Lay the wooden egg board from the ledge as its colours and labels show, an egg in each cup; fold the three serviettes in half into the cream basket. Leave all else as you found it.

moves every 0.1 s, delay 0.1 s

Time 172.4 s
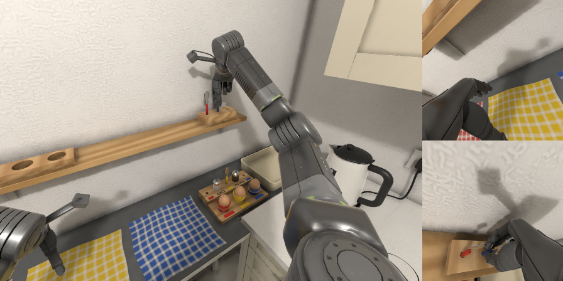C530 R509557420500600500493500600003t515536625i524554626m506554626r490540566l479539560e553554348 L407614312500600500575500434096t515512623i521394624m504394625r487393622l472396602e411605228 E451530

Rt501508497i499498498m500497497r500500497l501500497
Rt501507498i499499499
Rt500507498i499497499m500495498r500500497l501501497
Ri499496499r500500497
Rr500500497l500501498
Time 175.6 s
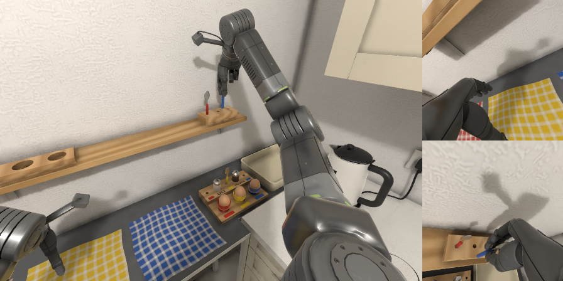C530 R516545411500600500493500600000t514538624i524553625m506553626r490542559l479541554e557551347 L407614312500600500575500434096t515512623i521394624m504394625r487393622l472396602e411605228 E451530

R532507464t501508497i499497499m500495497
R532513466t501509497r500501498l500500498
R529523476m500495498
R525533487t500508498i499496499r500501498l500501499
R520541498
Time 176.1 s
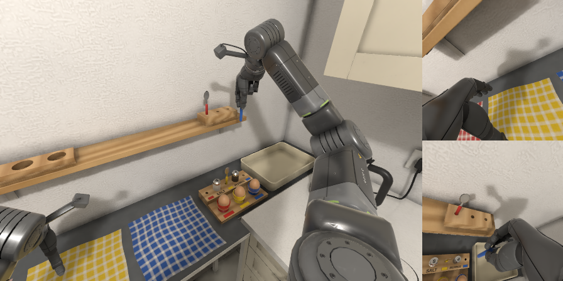C530 R530555399500600500493500600000t515538624i524554626m507553626r490543557l478541551e581555337 L407614312500600500575500434096t515512623i521394624m504394625r487393622l472396602e410605228 E451530

R516544504
R514544507e527495478
R513544508
R513544509
R512544509
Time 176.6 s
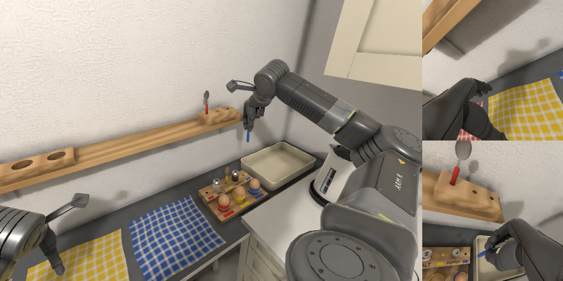C530 R538578403500600499493501600000t515538624i524553626m507553626r490543556l478542551e594552326 L407614312500600500575500434096t515512623i521394624m504394625r487393622l472396602e410604228 E451530

R510544511
R505543515
R499541519
R493540520
R493539514
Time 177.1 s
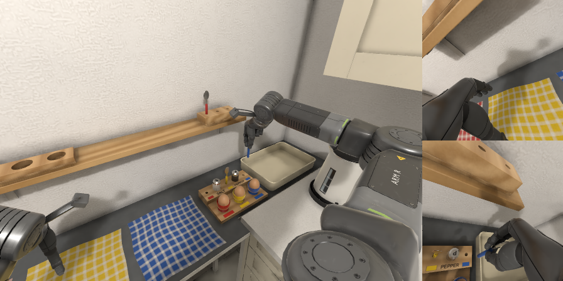C530 R539600411500600499493501600000t515538624i524553626m507553626r490543556l478542551e593553327 L407614312500600500575500434096t515512623i521394624m504394625r487393622l472396602e410604228 E451530

R496538506
R499532500
R500528498
R500524498t500506498i499498499r500499501
R500519498l501499501
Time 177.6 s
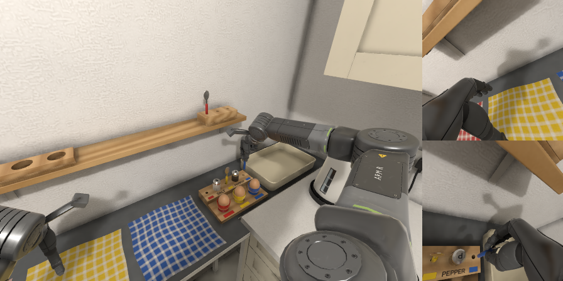C530 R539617413500600500493500600000t515538624i524554626m507553626r490543556l478542551e591554329 L407614312500600500575500434096t515512623i521394624m504394625r487393622l472396602e410604228 E451530

R500514498r500499501
R500510499m499496498r500500501
R499505499
hold
hold
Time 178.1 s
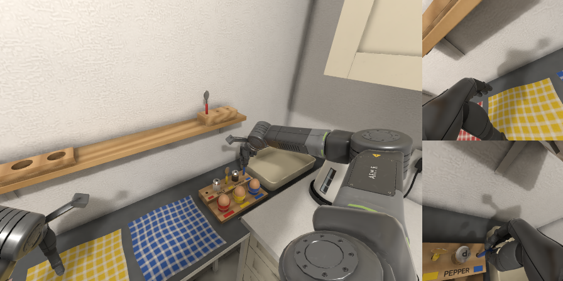C530 R538622413500600500493500600000t515538624i524554626m506553626r490542558l479541552e590555329 L407614312500600500575500434096t515512623i521394624m504394625r487393622l472396602e410604228 E451530

hold
hold
hold
R500498499
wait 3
R499499500
R499500500
R499501500
R500501500
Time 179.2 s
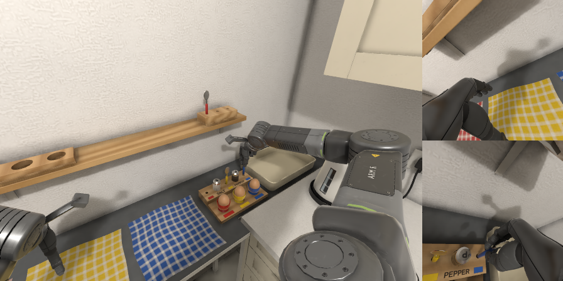C530 R538622413500600500493500600000t515538624i524554626m506553626r490542558l479541552e590555330 L407614312500600500575500434096t515512623i521394624m504394625r487393622l472396602e410604228 E451530

R500502500
R500502499
R499502498
R499502499
R500502499
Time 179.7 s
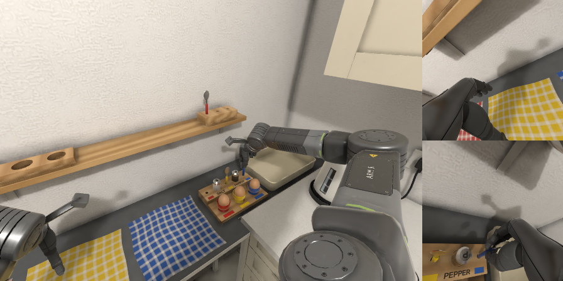C530 R538624414500600500493500600000t515538624i524554626m506553626r490542558l479541552e589556330 L407614312500600500575500434096t515512623i521394624m504394625r487393622l472396602e410604228 E451530

R500502499
R500502498
R500502498
R500502498
R500502499
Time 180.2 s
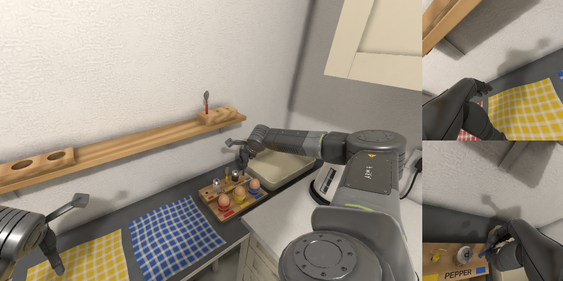C530 R538626414500600500493500600000t515538624i524554626m506553626r490542558l479541552e589556330 L407614312500600500575500434096t515512623i521394624m504394625r487393622l472396602e410604228 E451530

R500502499
R500502499
R500502499
R499502499
R499502498
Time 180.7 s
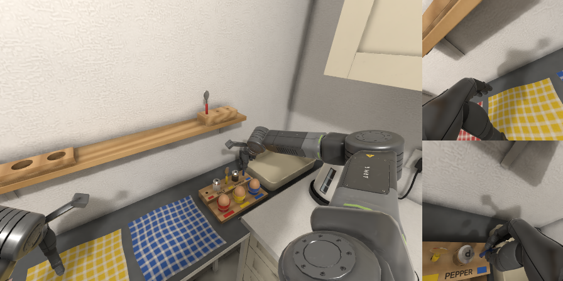C530 R538628414500600500493500600000t515538624i524554626m506553626r490542558l479541552e589556331 L407614312500600500575500434096t515512623i521394624m504394625r487393622l472396602e410604228 E451530

R500502498
R500502498
R500502499
R499502499
R500502499
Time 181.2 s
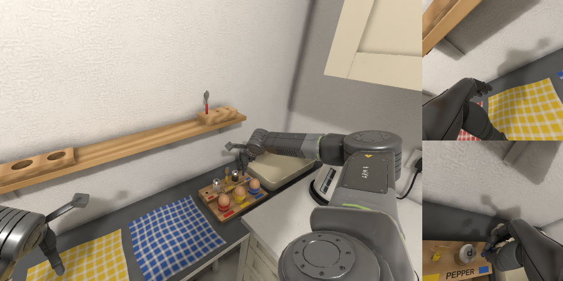C530 R538630414500600500493500600000t515538624i524554626m506553626r490542558l479541552e588557331 L407614312500600500575500434096t515512623i521394624m504394625r487393622l472396602e410604228 E451530

R500502499
R500502498
R500501498
R500498499t499506498i499496499l500500501
hold
